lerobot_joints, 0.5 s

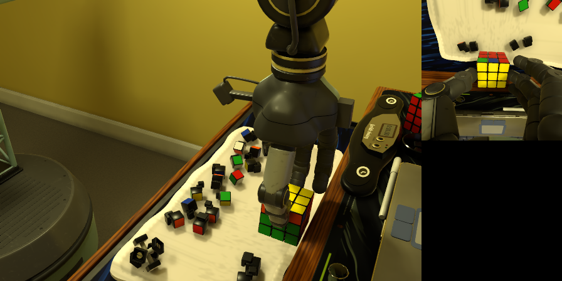R joints 16 68 24 52 -24 62 -88, 966 -99 123, 3 2 -100, -3 100 2, 51, tips 0 -37 176, 30 47 178, 0 37 180, -30 47 178. Torso joints 432. Camera 1084 -537 487, -40 74 -53, 88 48 0
{"j1.pos": 16.5, "j2.pos": 68.3, "j3.pos": 24.1, "j4.pos": 51.6, "j5.pos": -23.8, "j6.pos": 62.2, "j7.pos": -87.7, "grip.pos": 34, "thumb_x.pos": 0.0, "thumb_y.pos": -37.3, "thumb_z.pos": 175.7, "index_x.pos": 30.3, "index_y.pos": 46.7, "index_z.pos": 178.0, "middle_x.pos": 0.0, "middle_y.pos": 37.4, "middle_z.pos": 180.2, "ring_x.pos": -30.3, "ring_y.pos": 46.7, "ring_z.pos": 178.4, "t1.pos": 432.4}

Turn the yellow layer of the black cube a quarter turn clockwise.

{"j1.pos": 14.5, "j2.pos": 68.5, "j3.pos": 20.6, "j4.pos": 50.2, "j5.pos": -21.6, "j6.pos": 62.0, "j7.pos": -73.5, "grip.pos": 24, "thumb_x.pos": 0.0, "thumb_y.pos": -27.5, "thumb_z.pos": 173.6, "index_x.pos": 30.3, "index_y.pos": 46.6, "index_z.pos": 178.5, "middle_x.pos": 0.0, "middle_y.pos": 25.8, "middle_z.pos": 178.6, "ring_x.pos": -30.3, "ring_y.pos": 46.6, "ring_z.pos": 178.5, "t1.pos": 432.4}
